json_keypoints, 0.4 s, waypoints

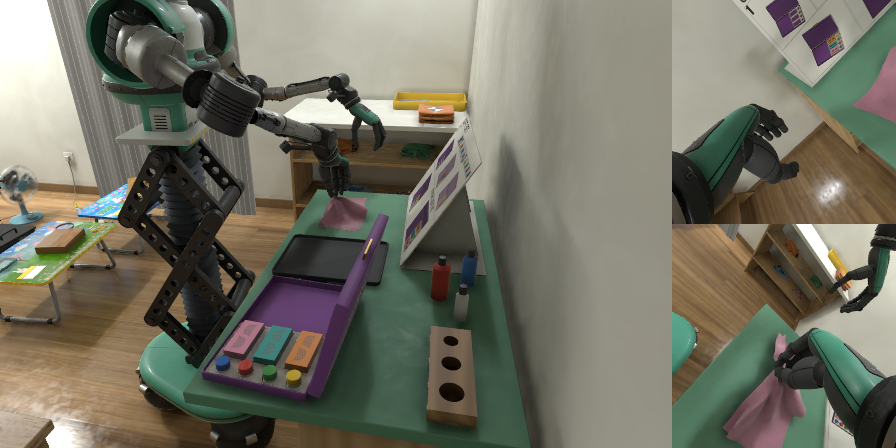R 406 -1 863, 11 0 -99, 9 100 1, 0, tips 17 44 124, 22 54 125, 4 46 125, -12 47 122, -28 49 109. L 506 256 925, -1 1 -100, -94 34 2, 51, tips 14 -13 124, 21 -79 126, 4 -79 125, -12 -80 121, -27 -82 109. Base. Camera 499 -1200 1358, -6 89 -45, 100 6 -2
{"right": {"points": [393.3, -0.9, 982.6, 405.3, -11.3, 863.2, 407.1, 8.6, 863.4], "thumb": [16.9, 43.6, 124.2], "index": [21.8, 54.3, 125.5], "middle": [4.0, 45.7, 125.0], "ring": [-12.1, 46.7, 121.6], "little": [-27.9, 49.2, 109.1]}, "left": {"points": [507.3, 254.3, 1045.4, 472.3, 268.1, 926.0, 538.8, 243.9, 924.7], "thumb": [14.4, -13.5, 123.9], "index": [20.7, -79.5, 125.6], "middle": [4.0, -79.2, 125.4], "ring": [-12.5, -80.0, 121.4], "little": [-27.4, -81.6, 109.4]}, "base": [0.0, 0.0, 0.000]}

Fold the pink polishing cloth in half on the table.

{"right": {"points": [394.3, -1.2, 994.9, 407.8, -11.8, 875.7, 409.6, 8.1, 875.8], "thumb": [16.6, 55.9, 119.2], "index": [20.6, 46.7, 122.6], "middle": [4.9, 42.7, 123.6], "ring": [-12.1, 47.6, 121.7], "little": [-27.8, 50.0, 109.1]}, "left": {"points": [507.3, 254.2, 1045.3, 472.3, 268.1, 926.0, 539.0, 243.8, 924.7], "thumb": [14.4, -13.3, 124.5], "index": [20.6, -79.4, 125.6], "middle": [3.8, -78.8, 125.9], "ring": [-12.5, -80.1, 121.4], "little": [-27.3, -81.8, 109.4]}}
